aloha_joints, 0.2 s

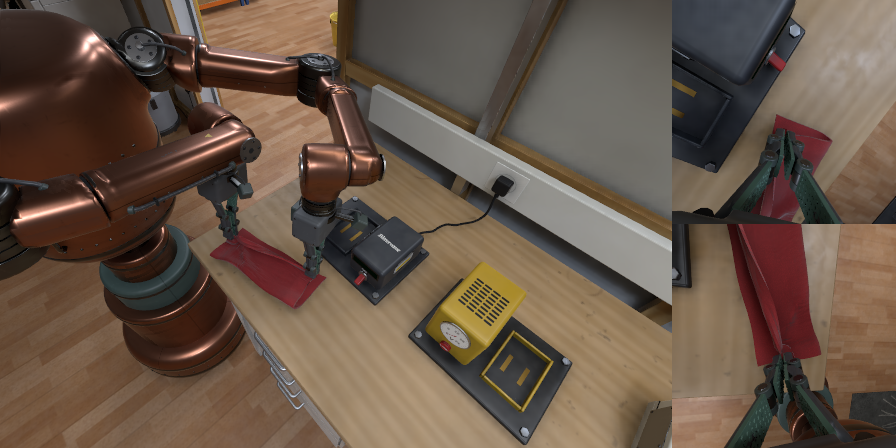R joints 103 4 -81 79 -87 91 -103, 370 191 922, 5 -16 -98, 31 -93 17, 3. L joints 60 66 -47 91 -92 87 53, 583 268 922, 6 -16 -99, 31 -93 17, 3. Torso joints 366. Camera 878 34 1557, -43 44 -78, 69 73 3
[1.048, 1.154, -0.827, 1.587, -1.606, 1.522, 0.929, 0.02, 1.800, 0.065, -1.407, 1.384, -1.513, 1.594, -1.797, 0.02, 0.366]

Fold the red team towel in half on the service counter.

[1.045, 1.158, -0.821, 1.580, -1.591, 1.525, 0.892, 0.00, 1.806, 0.054, -1.403, 1.369, -1.505, 1.600, -1.775, 0.00, 0.366]
